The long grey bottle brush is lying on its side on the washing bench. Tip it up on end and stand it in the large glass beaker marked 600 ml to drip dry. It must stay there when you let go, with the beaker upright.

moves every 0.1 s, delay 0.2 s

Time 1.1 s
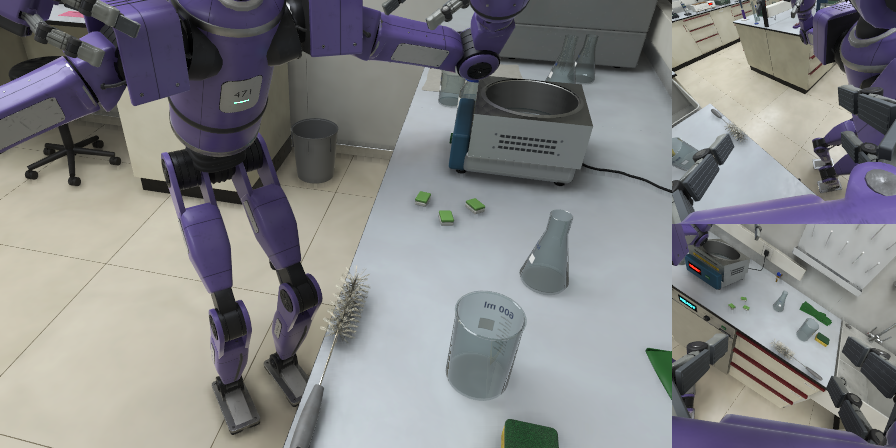C535 R431558439588546497507479403128e340605443 L531564497424549458447490584128e583606567

hold
R501504497499499500500
R503510492498497501500
R507518484496494503500
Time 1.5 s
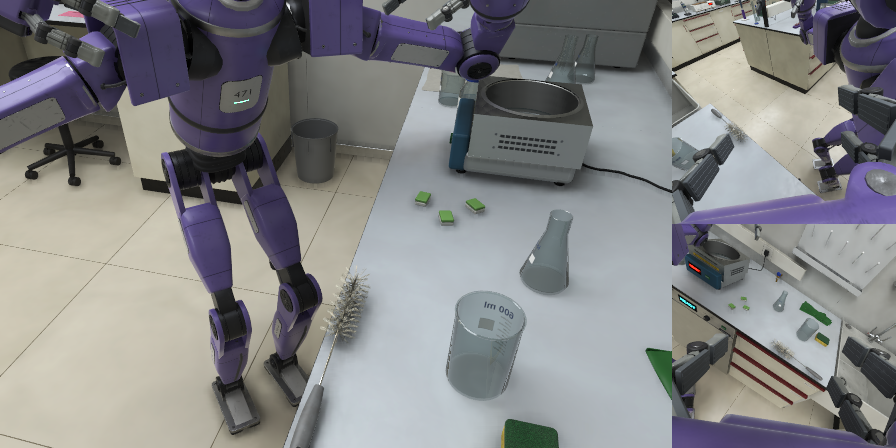C535 R431558439588547497508478403128e340606443 L531564497424549458447490584128e583606567

R510525477493492504500
R513531472491490504500
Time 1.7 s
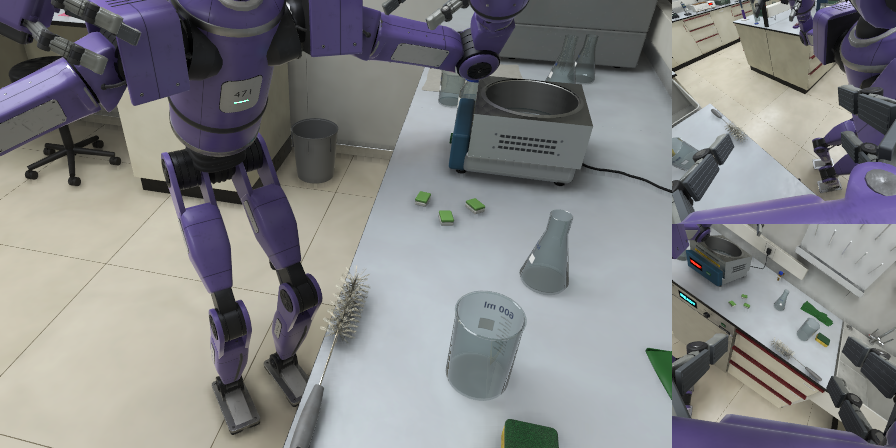C535 R432562435588548499513475404128e341608443 L531564497424549458447490584128e583606567

R515534469490489505487
R517534466490489506500
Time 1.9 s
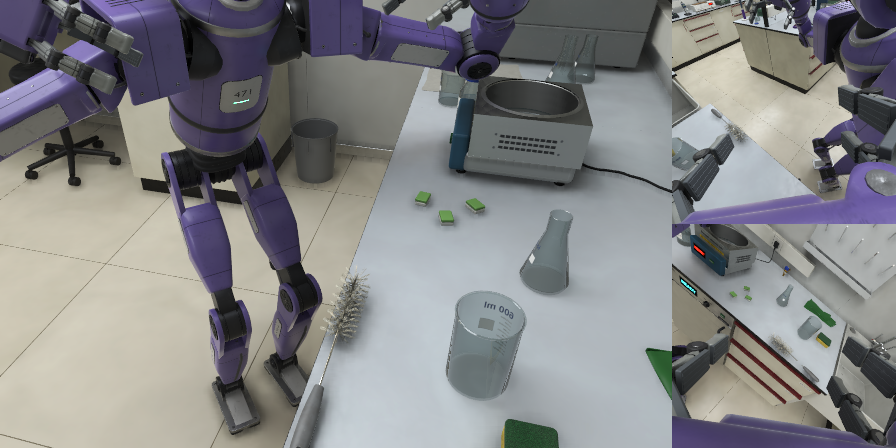C535 R435569429586551503521470407128e343610442 L531564497424549458447490584128e583606567

R519534466489490506480
R520533466488490506500
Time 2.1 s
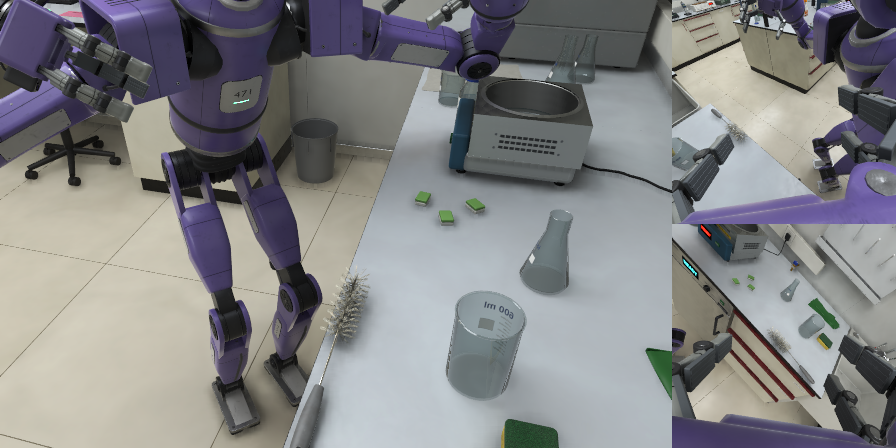C535 R439576422583555507531464412115e345611441 L531564497424549458447490584128e583606567

R521532466488490506481
R522532466488490507500
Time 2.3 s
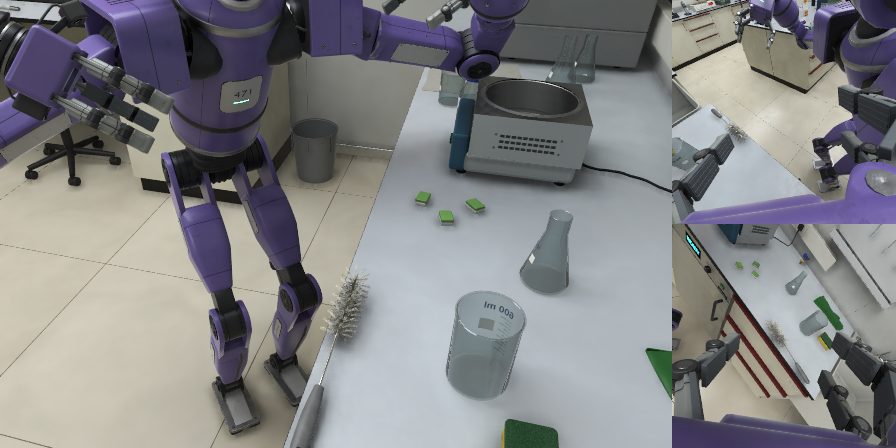C535 R444584415580559509540458418102e347611438 L531564497424549458447490584128e583606567

R523532466487490507481
R524531466487491507500
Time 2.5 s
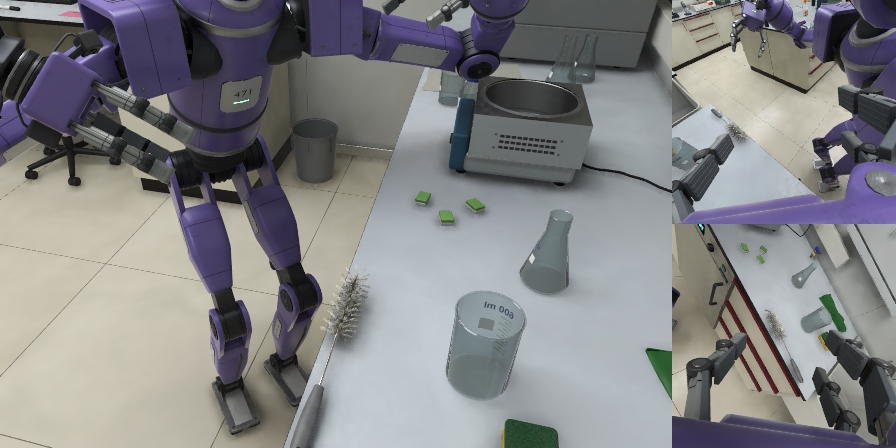C535 R450593405575565510551453428087e349609434 L531564497424549458447490584128e583606567

R524530467487491507481
R525530467487491508500
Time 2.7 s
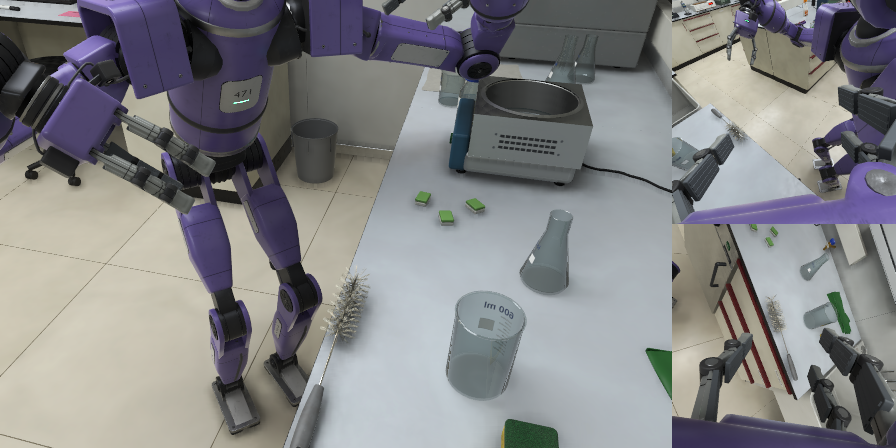C535 R454598400572569510557450435076e352606430 L531564497424549458447490584128e583606567

R526531468487492508482
R526532469487493508500
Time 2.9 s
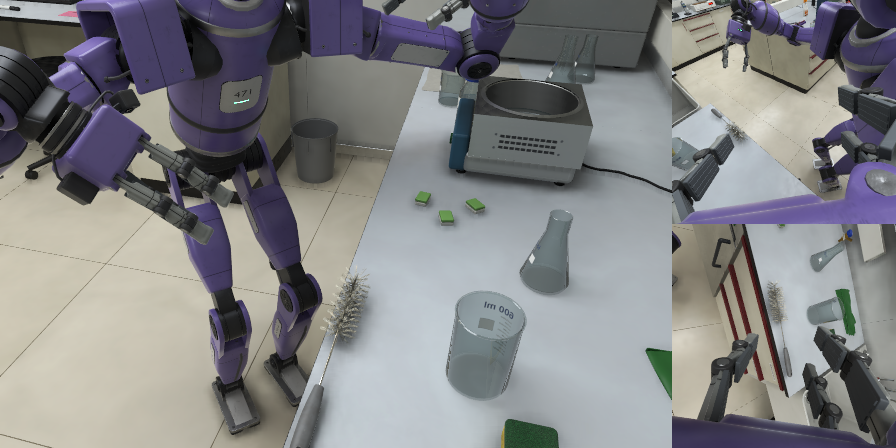C535 R461607391566575508566448447061e357603425 L531564497424549458447490584128e583606567

R526532470487493508500e532505480
R527533470487493509500
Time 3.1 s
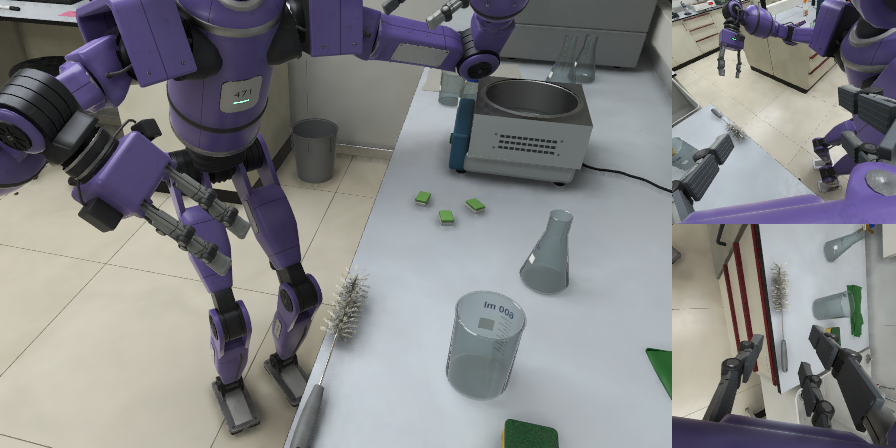C535 R465612386562578506571447453051e363603421 L531564497424549458447490584128e583606567

R527534471487493510500
R526532474488494509500
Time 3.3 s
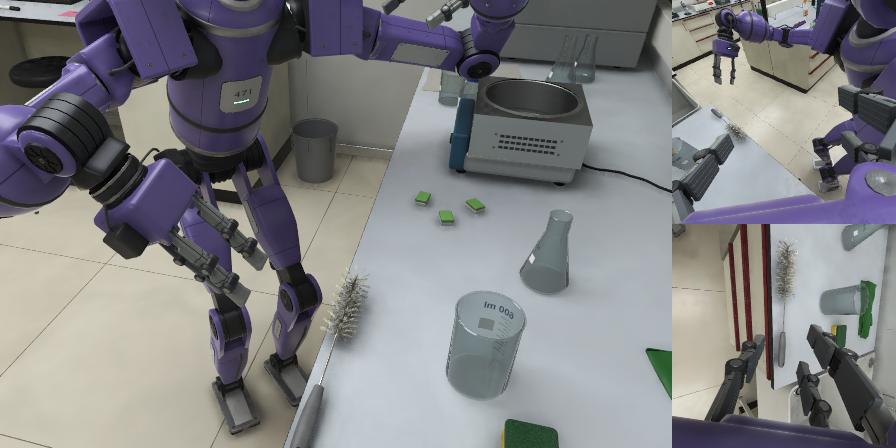C535 R471620380556583502577449463051e371604417 L531564497424549458447490584128e583606567

R523530478490495508500
R518524483492496507500
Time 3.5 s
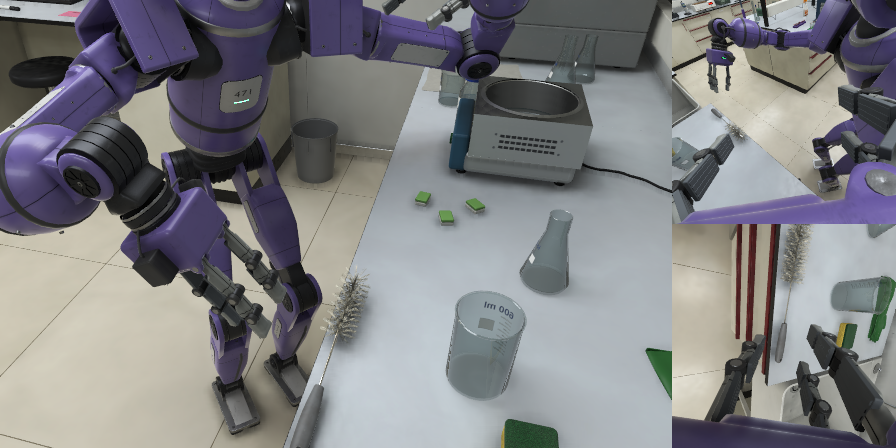C535 R478629373548587497584453473051e378606413 L531564497424549458447490584128e583606567

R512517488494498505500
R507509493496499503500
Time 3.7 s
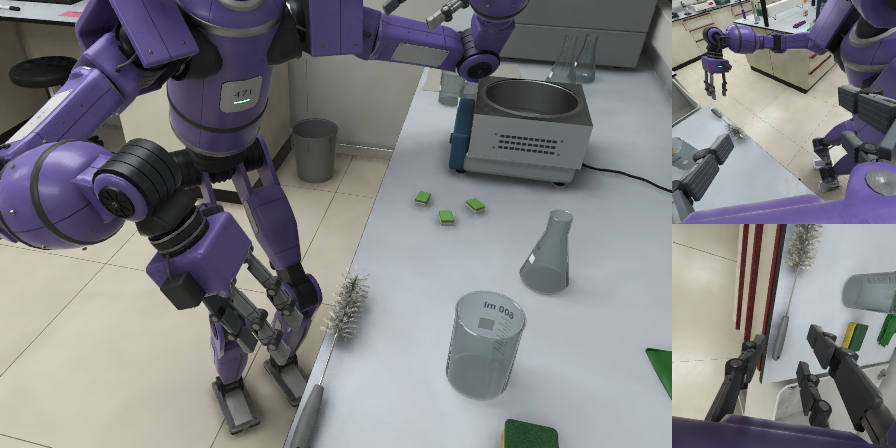C535 R481633370545589494586455477051e384607411 L531564497424549458447490584128e583606567

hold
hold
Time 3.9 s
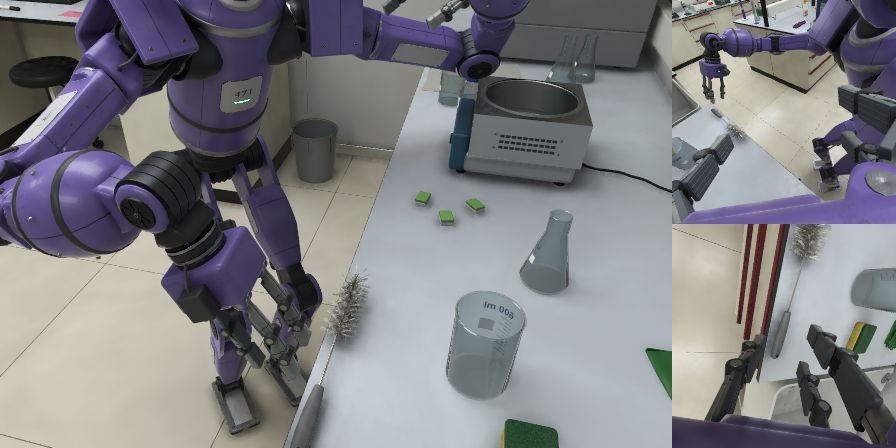C535 R483635368542590492588457480051e386607411 L531564497424549458447490584128e582606567

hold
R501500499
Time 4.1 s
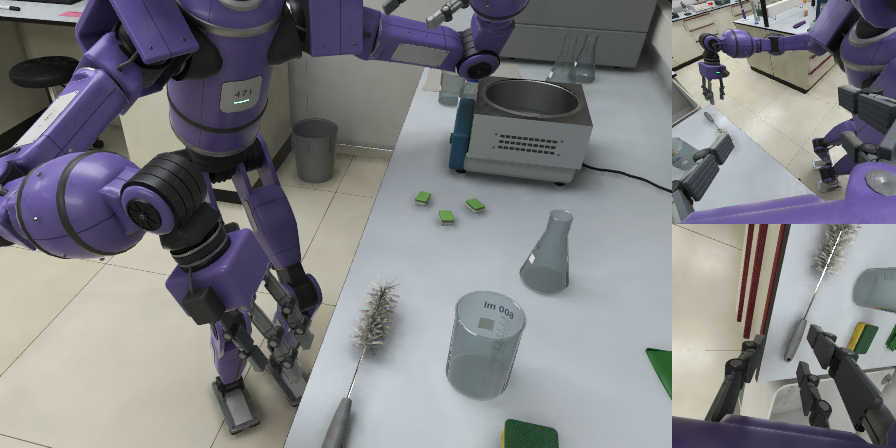C535 R483635369542590492588457480051e386607410 L531564497424549458447490584128e582606567

R507500496500502499500
R515500492500504499500
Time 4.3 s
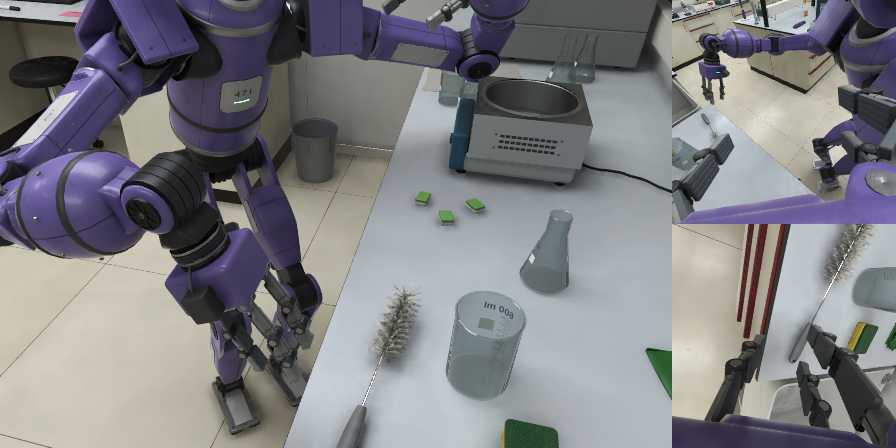C535 R483635368543590492588457480051e386607410 L531564497424549458447490584128e582606567

R524500488501506499500
R529500486502508499500
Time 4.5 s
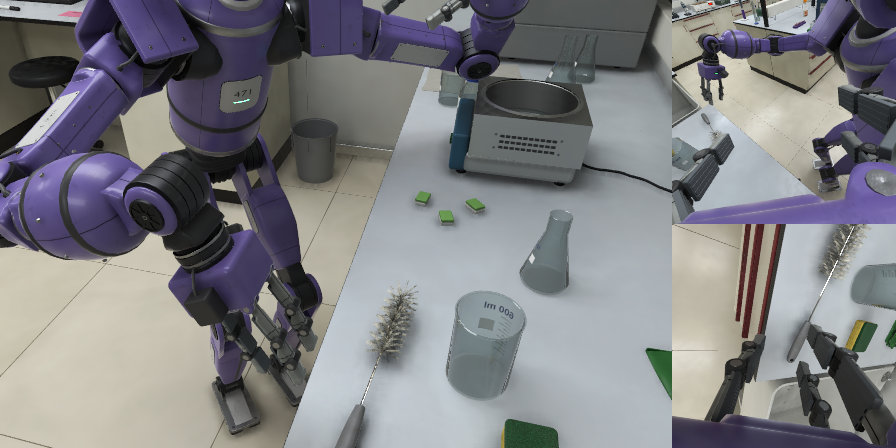C535 R486635367543590491587456477051e389607410 L531564497424549458447490584128e582606567

R524500487501507499500
R517500491500505499500
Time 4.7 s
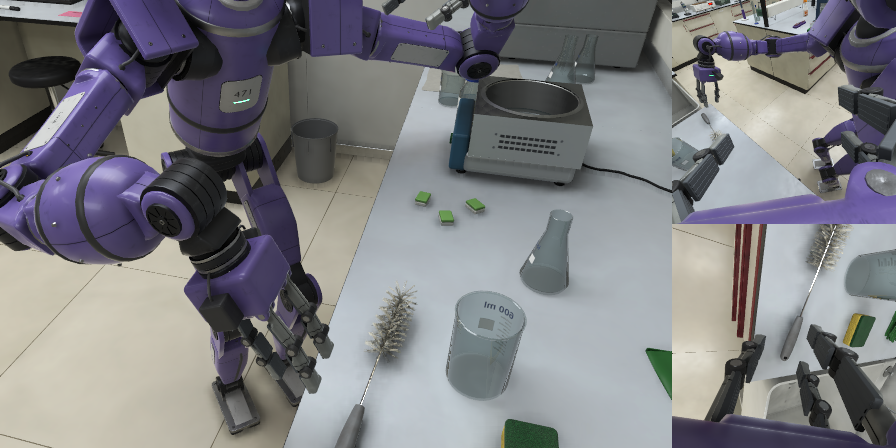C535 R493635364543590490585456471051e396608408 L531564497424549458447490584128e583606567

R508500496
hold
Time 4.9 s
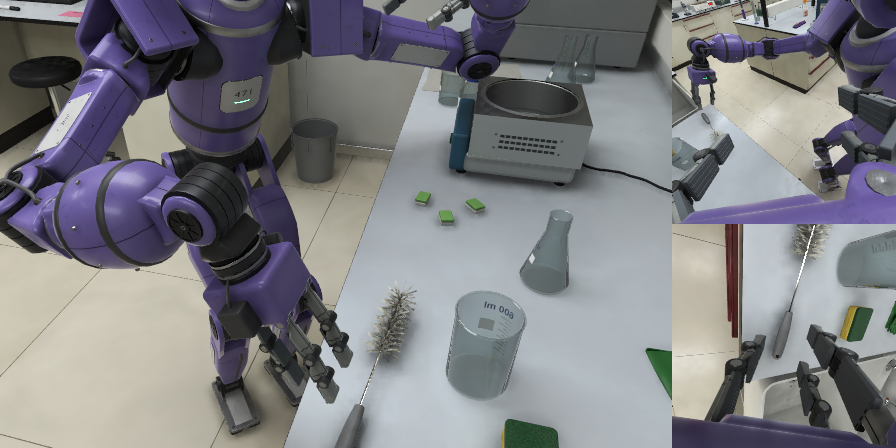C535 R497635362543590489584456468051e400608407 L531564497424549458447490584128e583606567

hold
R500500500
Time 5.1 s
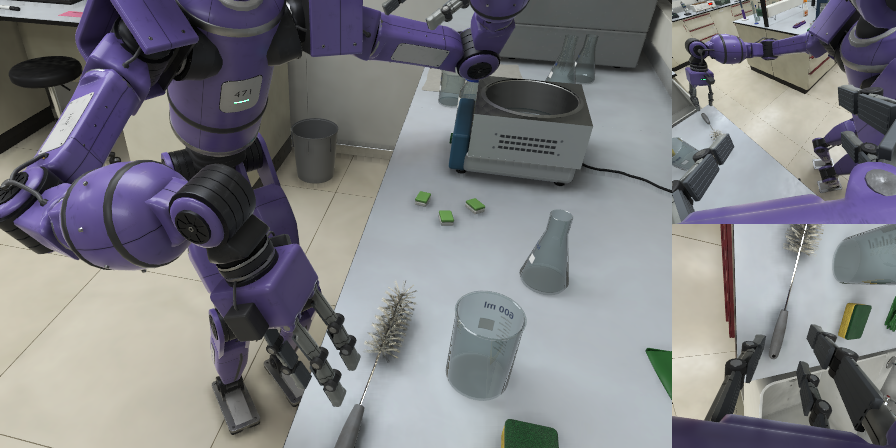C535 R497635361543589488583455468051e401608407 L531564497424549458447490584128e582606567

R500501500
R502507499500499500500
R505515498500498500492
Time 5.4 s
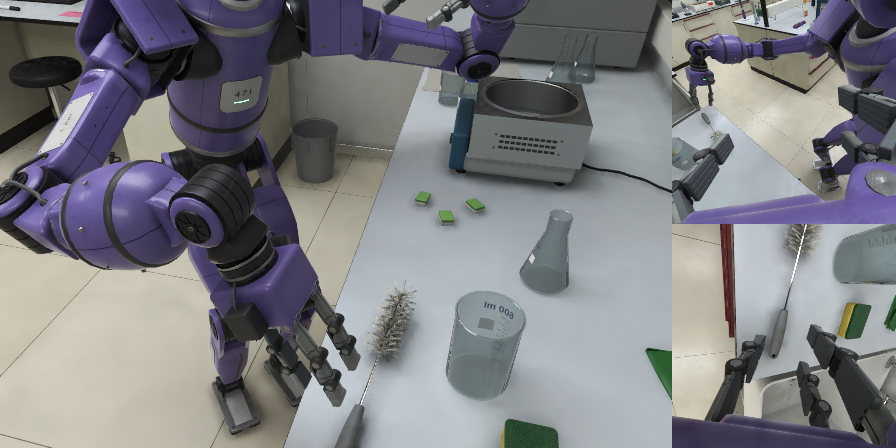C535 R497635361543589488583455468051e401608407 L531564497424549458447490584128e582606567

R509525497500497500500
R511531497500496500482e511516504
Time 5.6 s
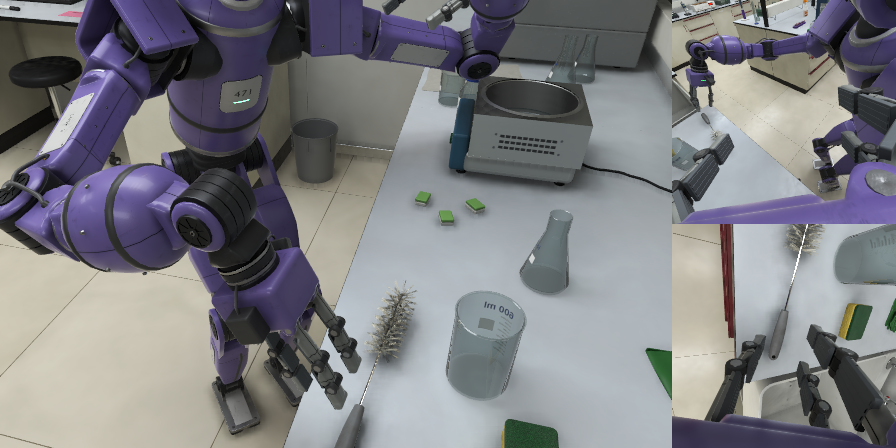C535 R499640361543589489584455469051e402609407 L531564497424549458447490584128e582606567

R512531497500497500500
R511527497500499500489
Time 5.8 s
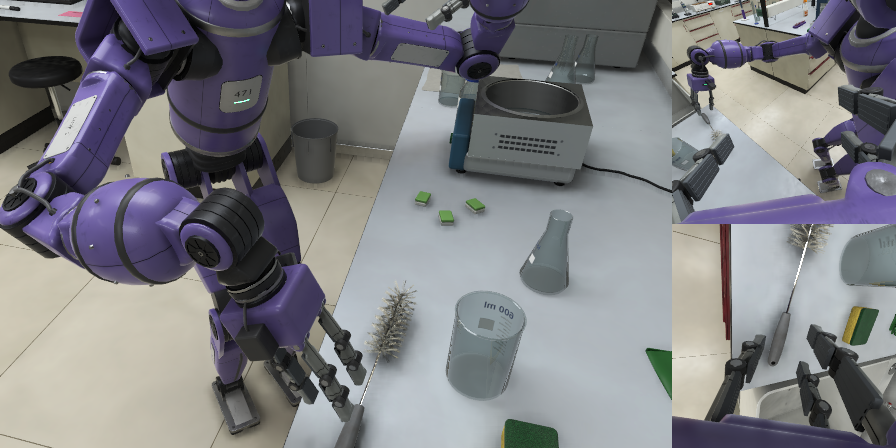C535 R501645360544589490585456472042e404612408 L531564497424549458447490584128e583606567

R509520498
R507514499
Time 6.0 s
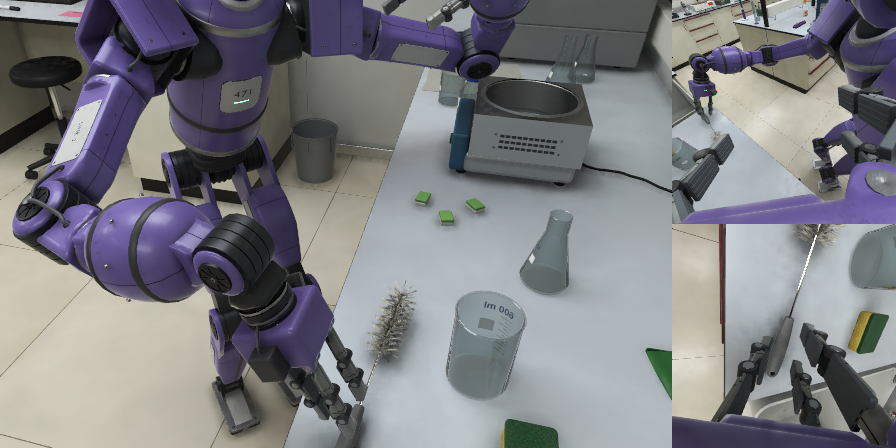C535 R503651359544590491585456472031e407615409 L531564497424549458447490584128e583606567

R504508499
R502505500
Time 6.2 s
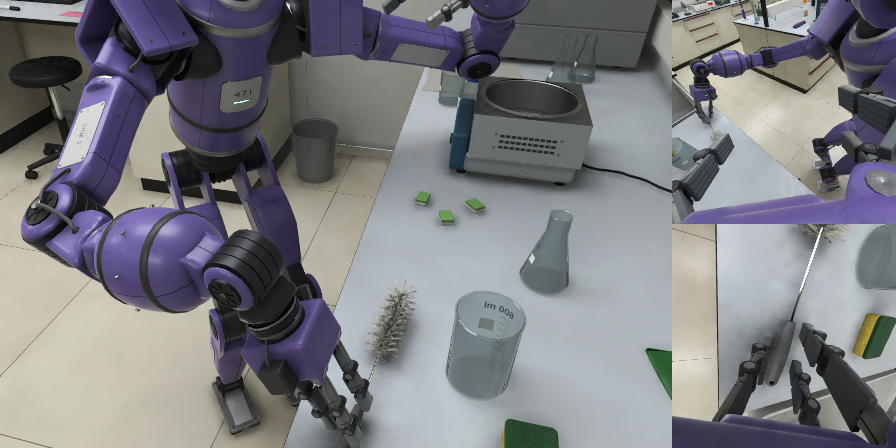C535 R505655359544590491585456472031e408616409 L531564497424549458447490584128e583606567

R501502500
hold
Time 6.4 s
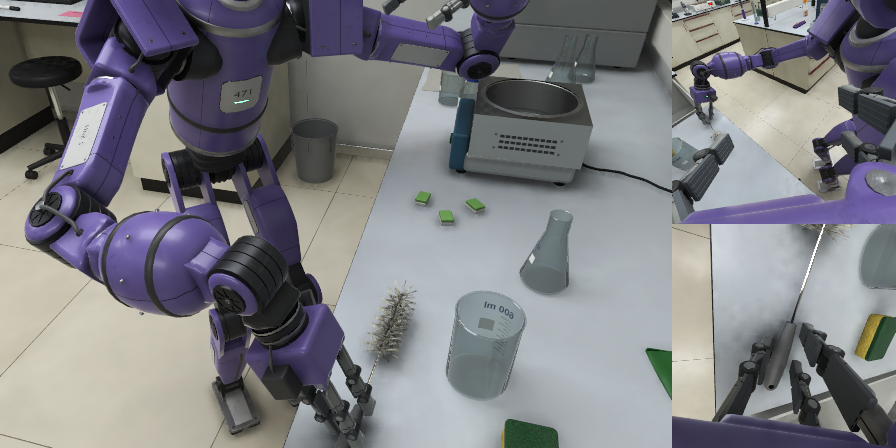C535 R505656359544590491585456472031e409616409 L531564497424549458447490584128e583606567

R500500500500500499469
R500500500
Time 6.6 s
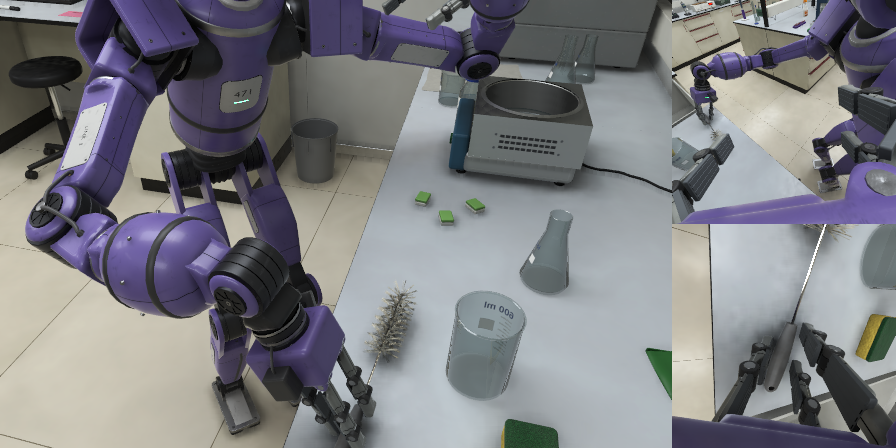C535 R506656359544589491585456472031e409616409 L531564497424549458447490584128e583606567

hold
hold
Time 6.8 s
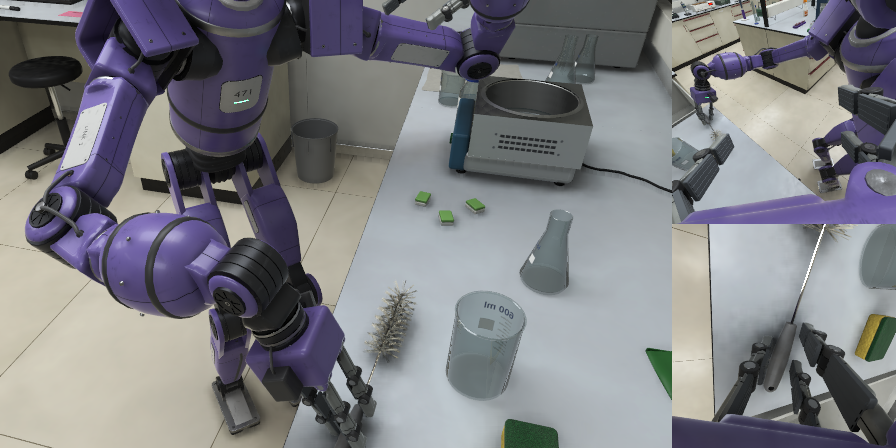C535 R506656359544589491585455472028e408617410 L531564497424549458447490584128e583606567

hold
hold
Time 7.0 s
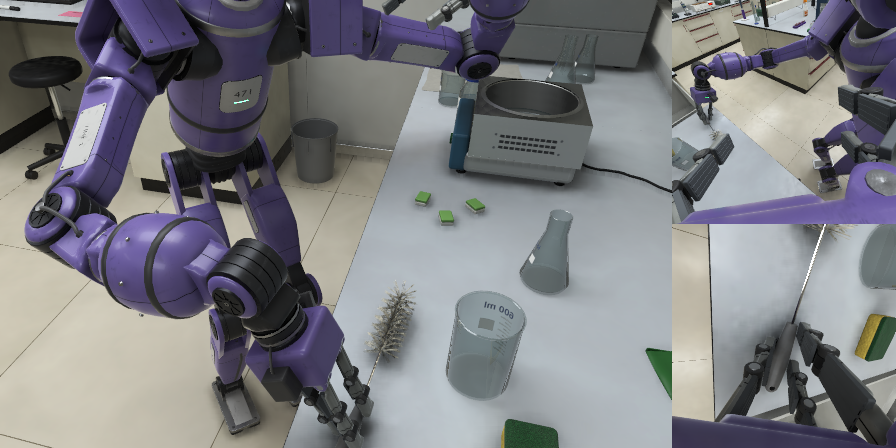C535 R506656359544589491585455472022e408617410 L531564497424549458447490584128e583606567

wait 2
R500491500498498500500
R501480500495495500500
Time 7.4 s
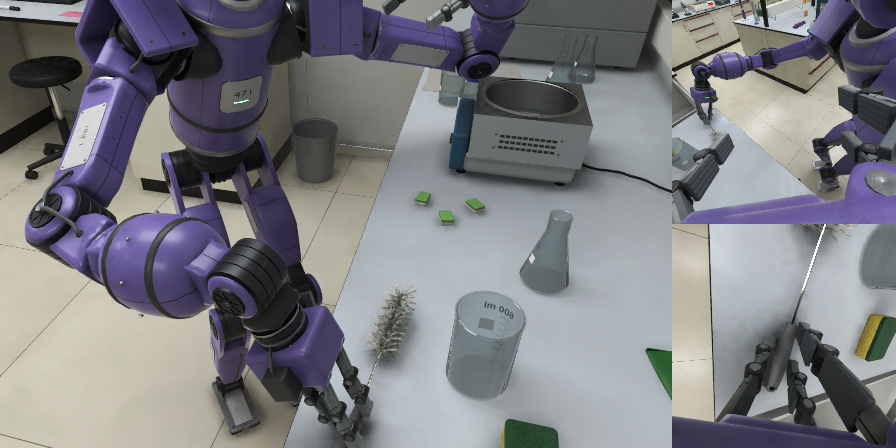C535 R506656359544589491585455472022e408617410 L531564497424549458447490584128e583606567

R503467501491493499500
R504458502488491498500
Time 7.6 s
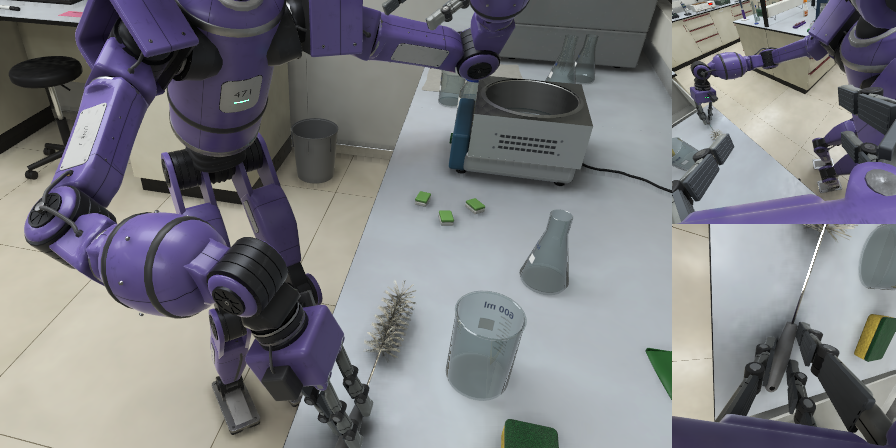C535 R506653359545589490585454475022e408615409 L531564497424549458447490584128e583606567

R507451503487489497500
R510448504486488497500e498485495
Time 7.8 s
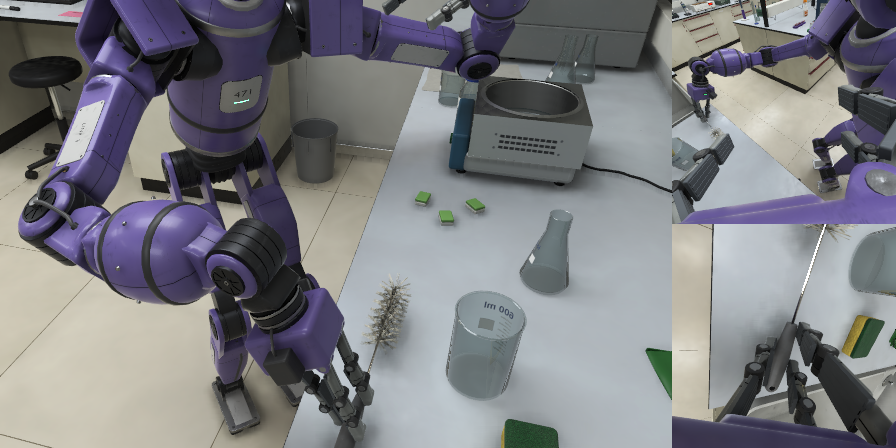C535 R506646359546587485586452484022e406612408 L531564497424549458447490584128e583606567

R513449506486488496500
R514451507486489496500
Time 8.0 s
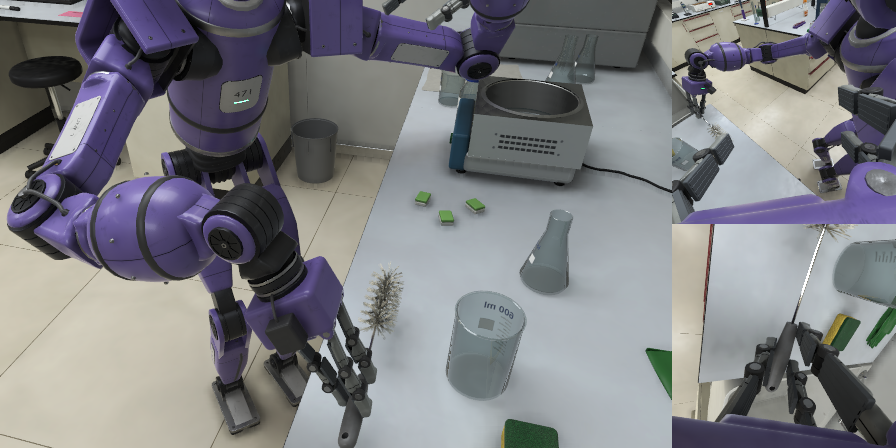C535 R509631360551584479586448501022e405608407 L531564497424549458447490584128e583606567

R515452507485489496500
R517453508485489495500
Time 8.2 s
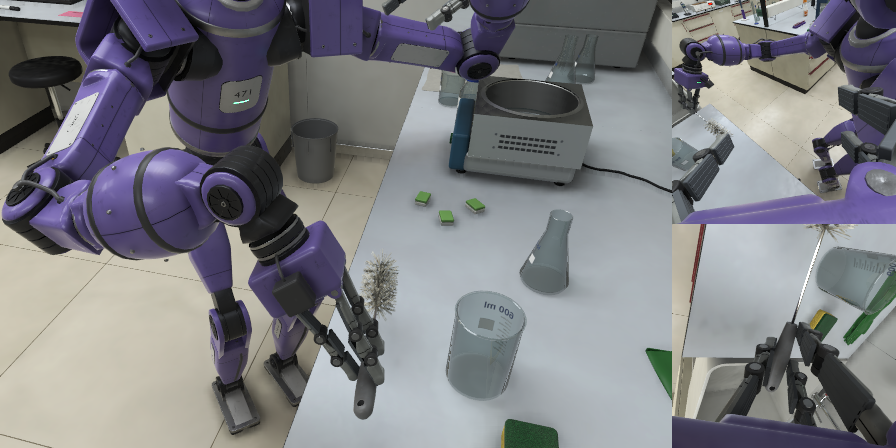C535 R511623362554581476584447511022e405604405 L531564497424549458447490584128e583606567

R518455509485490495500
R518457509485490495500
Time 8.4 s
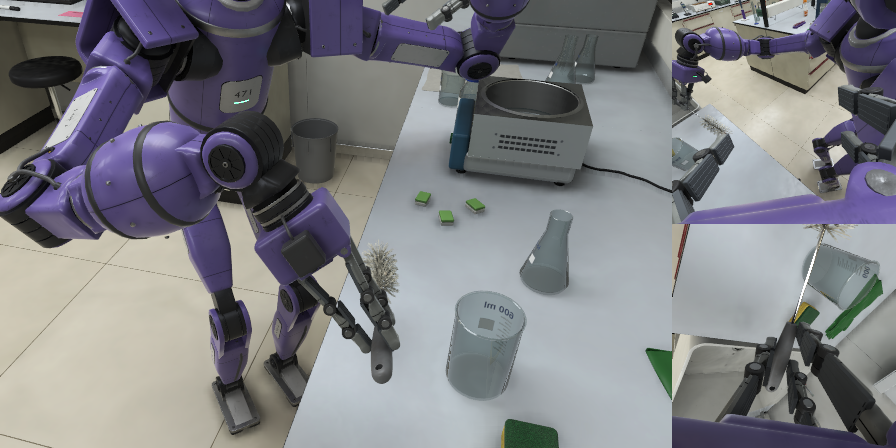C535 R516610364560574470580446527022e406601405 L531564497424549458447490584128e583606567

R519459509485490494500
R519461510485490494500e509494498
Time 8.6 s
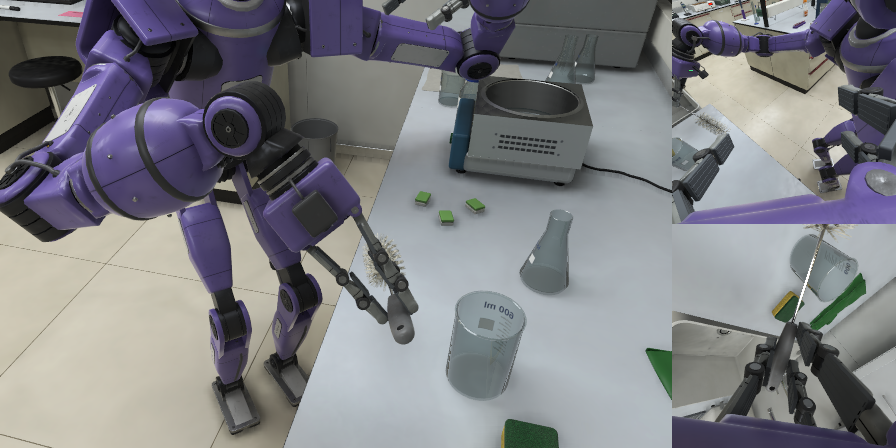C535 R519603365564570467577447536022e407598404 L531564497424549458447490584128e583606567

R519464510485490494500
R520465511485491494500
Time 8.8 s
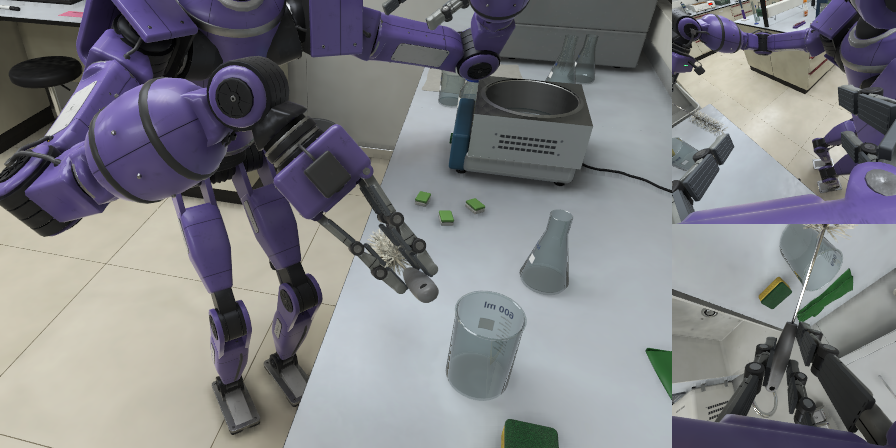C535 R523594367569563465571449548022e409597403 L531564497424549458447490584128e583606567

R519468510485491494500
R519470511484491494500
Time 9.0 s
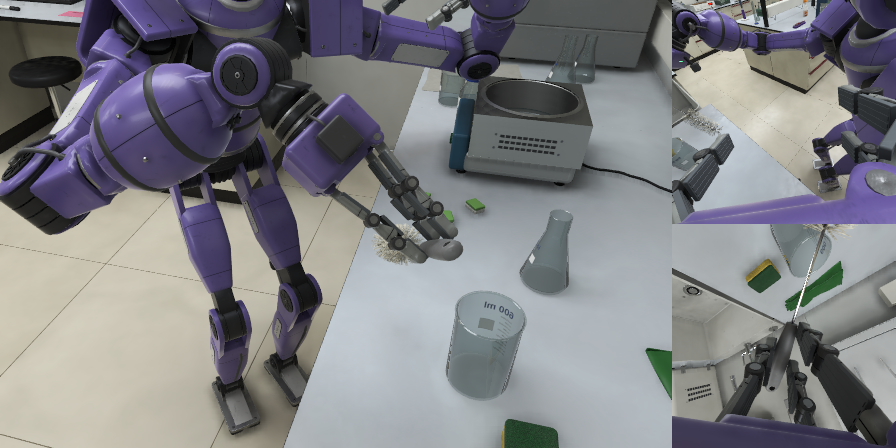C535 R528584370576554463563453561022e410595403 L531564497424549458447490584128e583606567

R518472511484492493500
R518475511484492493500
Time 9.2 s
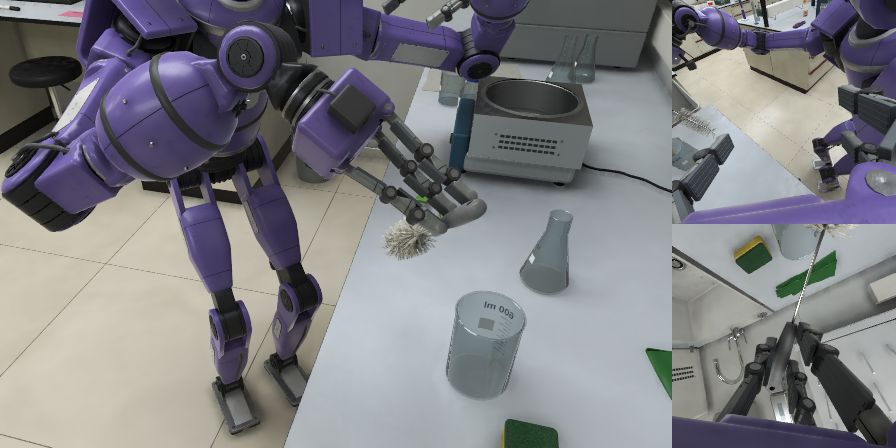C535 R531579372579548462559457569022e412595403 L531564497424549458447490584128e583606567

R517478511484492494500
R516480510484493494500
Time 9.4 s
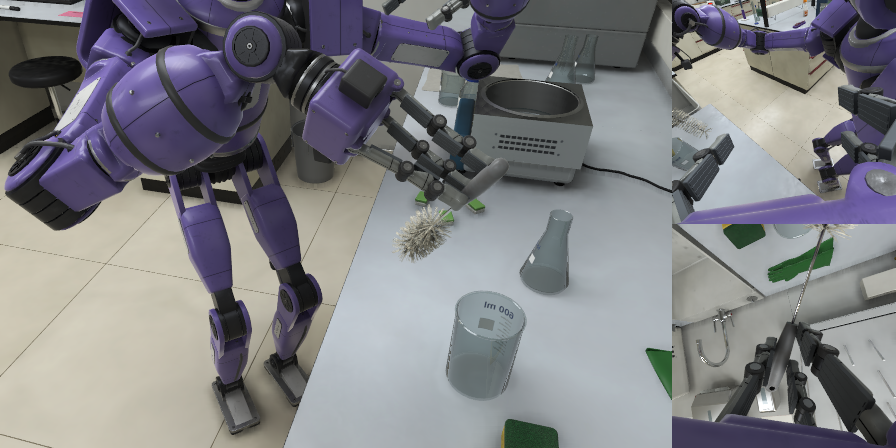C535 R536571375585537462550465579022e413595403 L531564497424549458447490584128e583606567

R516483510484493493500
R515486510484493493500
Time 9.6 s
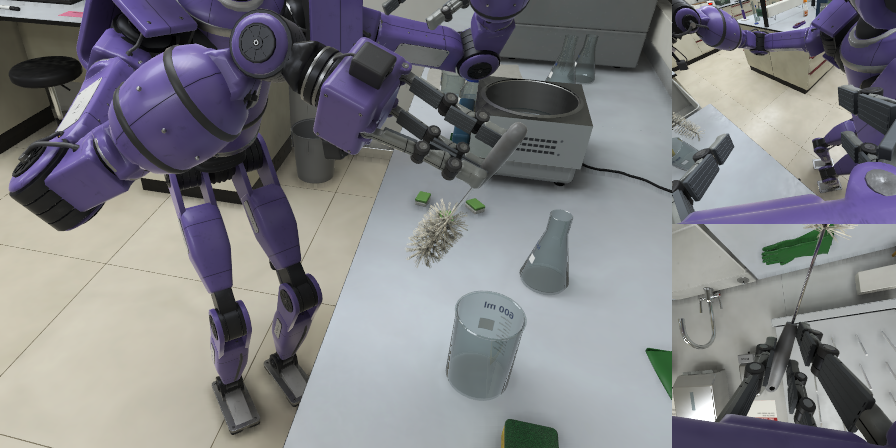C535 R540567377589528463544473586022e414595403 L531564497424549458447490584128e583606567

R514488510483493494500
R513490510483494494500e504510502
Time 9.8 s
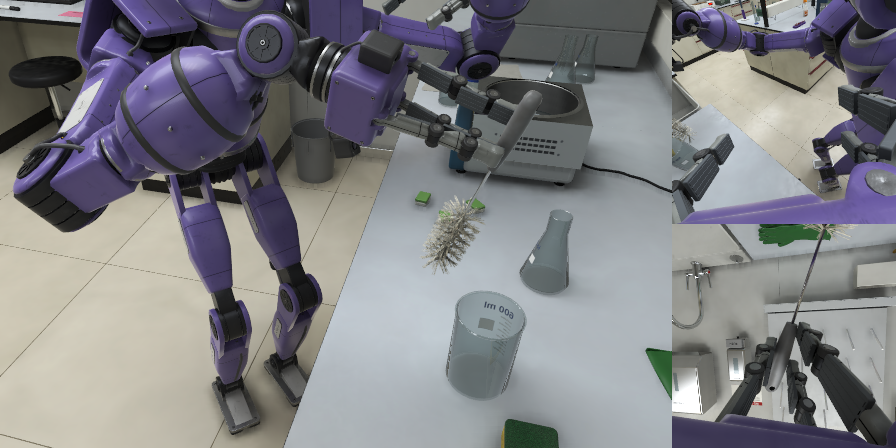C535 R543564379591521464540480589022e415597403 L531564497424549458447490584128e583606567

R511493509484495494500e504513503
R509496508486496495500
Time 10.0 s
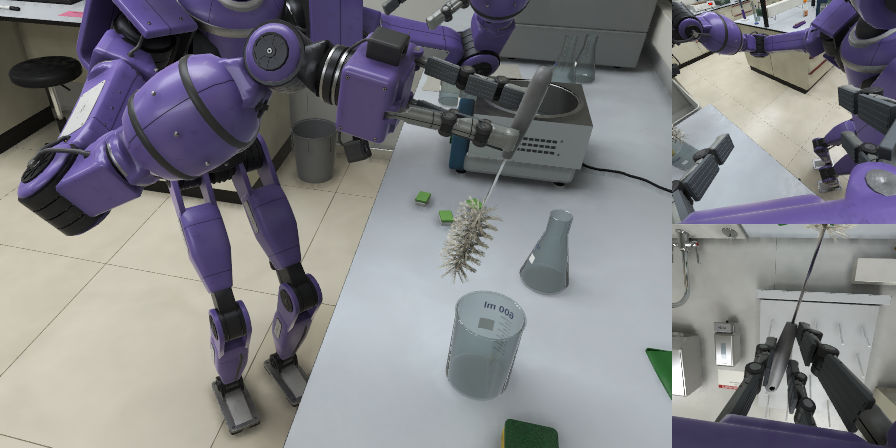C535 R546562381594512467534490593022e416598404 L531564497424549458447490584128e583606567

R506498506489497496500
R504500504493498497500
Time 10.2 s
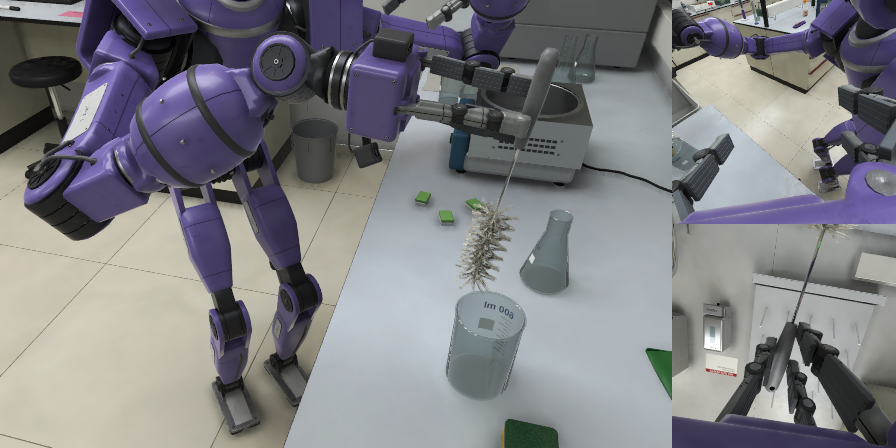C535 R548560384595503470530502595022e417601404 L531564497424549458447490584128e583606567

hold
R501500500499499500500
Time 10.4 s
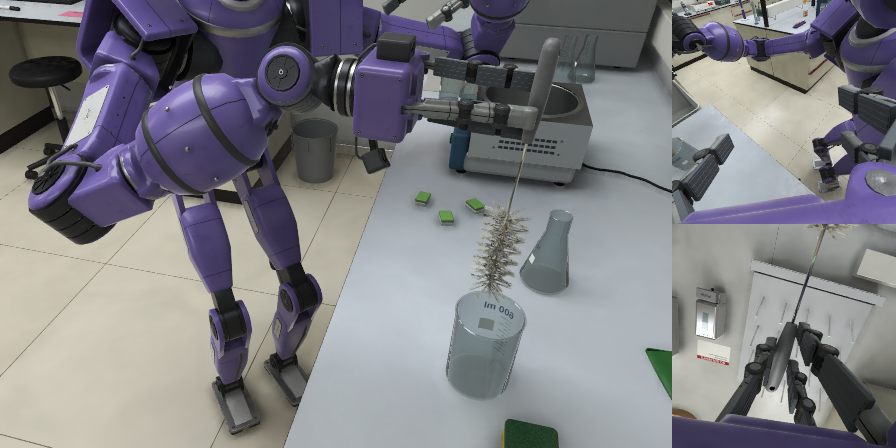C535 R549560385596499471529506595022e417602404 L531564497424549458447490584128e583606567

R500500500
hold
